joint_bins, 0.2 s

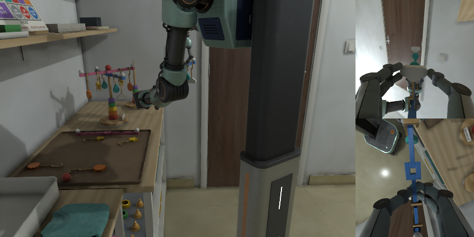R joints 60 -9 46 -4 -107 -23, 667 -142 1168, -2 1 -100, 86 51 -1, 2, tips 0 -10 145, 12 8 147, -12 9 146. L joints 10 -2 65 97 -61 162, 572 17 1063, 48 -88 1, 87 48 2, 49, tips 0 34 145, 12 -32 146, -12 -33 146. Torso joints 930. Base. Camera -687 703 1390, 82 -48 -33, -51 -86 -2

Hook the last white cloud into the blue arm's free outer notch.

128 128 129 128 126 128 0 128 128 128 128 128 128 128 128 128 129 128 125 129 128 126 69 128 128 128 128 128 128 128 128 128 128 128 128 128
